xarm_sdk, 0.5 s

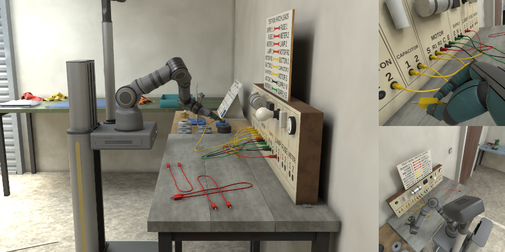R 505 184 117, 83 17 -53, 20 -98 1, 0, tips 13 28 104, 14 48 105, 5 34 54. Base. Camera 365 -1802 499, -1 98 -21, 100 1 0
arm.set_servo_cartesian([505.1, 184.1, 117.5, 179.4, -58.1, 12.3])
arm.set_gripper_position(0)
arm.move_thumb(13.4, 28.4, 104.0)
arm.move_index(13.6, 47.9, 104.9)
arm.move_middle(4.6, 33.9, 53.6)
base.move(0.0, 0.0, 0.0)

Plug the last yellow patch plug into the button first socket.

arm.set_servo_cartesian([619.8, 193.2, 91.8, 180.1, -57.7, -7.0])
arm.move_thumb(14.4, 41.3, 99.3)
arm.move_index(15.5, 36.0, 100.2)
arm.move_middle(4.2, 34.1, 54.2)
